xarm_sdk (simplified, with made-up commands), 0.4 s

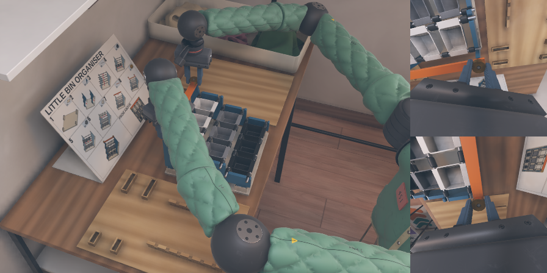R 702 -515 190, 0 0 -100, 97 -26 0, 28. L 785 -279 193, 1 0 -100, 69 73 1, 27. Camera 679 604 1105, -1 -69 -73, -100 2 0
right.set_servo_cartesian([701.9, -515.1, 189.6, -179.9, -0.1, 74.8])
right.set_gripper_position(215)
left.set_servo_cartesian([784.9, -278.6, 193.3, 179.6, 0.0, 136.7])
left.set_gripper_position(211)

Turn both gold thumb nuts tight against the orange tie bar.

right.set_servo_cartesian([702.0, -515.1, 189.7, -179.9, -0.2, 74.5])
right.set_gripper_position(172)
left.set_servo_cartesian([784.3, -278.7, 193.5, 179.6, 0.0, 129.2])
left.set_gripper_position(172)
